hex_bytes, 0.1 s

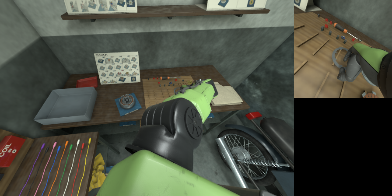R 326 710 598, -14 99 -6, -13 4 99, 14, tips 17 27 107, 18 67 108, 6 43 75, -10 40 66. Base. Head -66 52. Camera 740, 0 79 61, 100 0 0

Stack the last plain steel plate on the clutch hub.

7FA7FD8287EF7F080EDB2800800800800800800800800800800800800800800800800800
